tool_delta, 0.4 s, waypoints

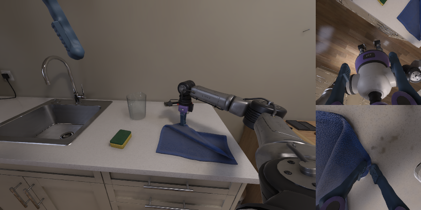R 145 405 605, 0 100 0, 43 0 90, 10. L -147 5 132, 0 100 0, 76 0 64, 100. Camera 421, 0 44 90, 100 0 0

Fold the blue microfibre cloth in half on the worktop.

R499492503500500500490 L500500500
